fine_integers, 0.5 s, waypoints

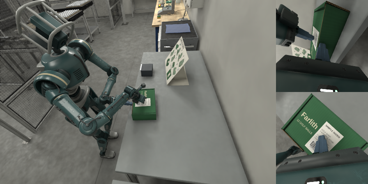R 533 -88 967, 30 41 -86, 82 -57 1, 0. L 440 -95 942, 96 0 -29, -29 1 -96, 0. Base. Camera 610 -747 1701, -11 71 -69, 99 5 -11
53323,-8849,96722,-25035,-13097,-6865,0,44020,-9537,94219,-14126,14276,-10441,0,0,0,0

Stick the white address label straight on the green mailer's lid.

49059,-8849,95973,-25048,-13066,-6582,0,44539,-9487,93916,-14176,14324,-10376,12,0,0,0
